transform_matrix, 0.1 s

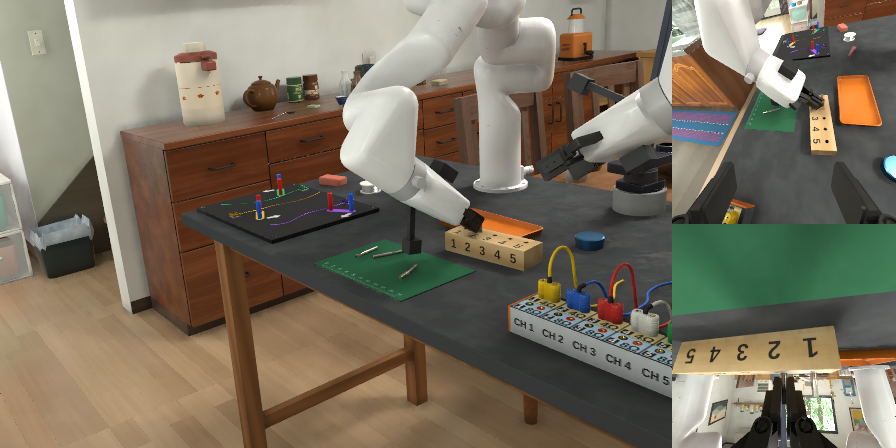R 414 -47 66, -79 7 -62, -9 -100 1, 4. L 412 159 191, 34 -75 -57, -94 -26 -22, 89. Camera 1207 841 454, -48 -82 -31, -85 53 -8
right matrix: 0.612 -0.089 -0.786 0.414 -0.060 -0.996 0.066 -0.047 -0.788 0.006 -0.615 0.066; gripper: 0.004
left matrix: -0.014 -0.941 0.339 0.412 -0.614 -0.260 -0.745 0.159 0.789 -0.218 -0.574 0.191; gripper: 0.089

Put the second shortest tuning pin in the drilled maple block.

right matrix: 0.612 -0.090 -0.786 0.414 -0.060 -0.996 0.067 -0.047 -0.788 0.006 -0.615 0.061; gripper: 0.000
